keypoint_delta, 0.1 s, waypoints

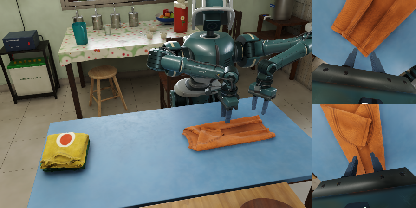R 282 684 995, 0 100 3, -17 -3 99, 38. L 458 703 1081, -4 100 -8, -63 4 77, 41. Base. Camera 1578, -2 52 86, 100 4 0

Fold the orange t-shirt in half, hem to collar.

R560500468525501509475499499 L500503522489498464511498504 B500500500
